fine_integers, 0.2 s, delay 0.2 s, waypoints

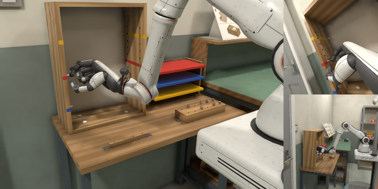R 694 348 219, 34 91 -23, 85 -19 50, 9, tips 24 45 155, 25 89 155, 9 62 105, -14 57 94, -31 56 84. Base. Camera -182 561 480, 80 -49 -35, -52 -85 0
69424,34782,21935,-13997,-16794,-16282,921,2421,4481,15502,2494,8894,15485,881,6169,10536,-1405,5734,9366,-3054,5587,8437,0,0,0

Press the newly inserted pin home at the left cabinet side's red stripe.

69196,35483,21886,-13799,-17237,-16068,904,2428,4555,15410,2391,8997,16105,871,6191,10572,-1407,5736,9384,-2969,5605,8344,-4,14,10
